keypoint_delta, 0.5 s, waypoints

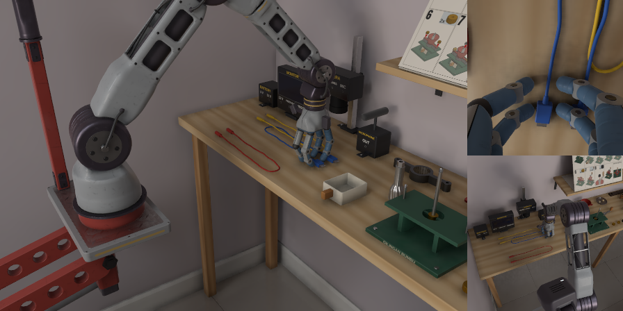R 200 640 1243, 0 100 0, 79 0 61, 25, tips 18 -20 147, 18 21 146, -18 21 147, -18 -22 147. Base. Camera 655, -2 45 89, 100 3 0

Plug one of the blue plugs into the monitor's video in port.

R500504500512499510485499489t500510500i500492500m500493500r500507500 B500500500
